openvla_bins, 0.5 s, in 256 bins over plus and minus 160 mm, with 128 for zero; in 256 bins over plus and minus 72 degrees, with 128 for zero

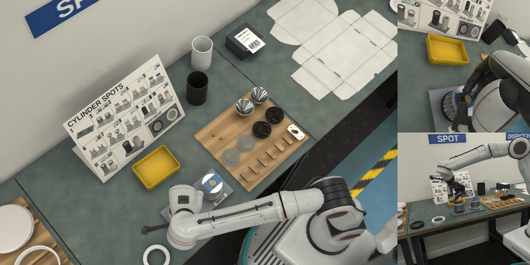R -69 268 1514, -3 45 89, 0 -89 45, 7, tips 24 46 155, 25 88 157, 9 62 105, -14 58 94, -30 55 85. Base. Camera 1566, 4 -45 -89

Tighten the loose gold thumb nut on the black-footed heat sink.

127 126 129 131 93 60 12 128 128 128 128 128 128 128 128 128 128 128 128 128 128 128 128 128 128
